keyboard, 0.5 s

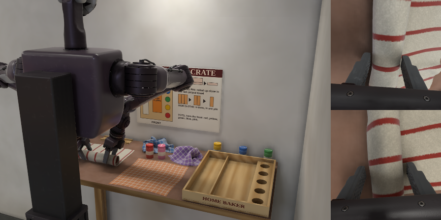R -265 641 1388, -31 94 13, 37 0 93, 63. L -383 635 1428, 17 89 42, 34 -46 82, 47. Base. Camera 672, 0 28 96, 100 0 0

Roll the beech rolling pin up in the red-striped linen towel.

R> d2 w6 L> d3 r2 w10 k17 j6 x9
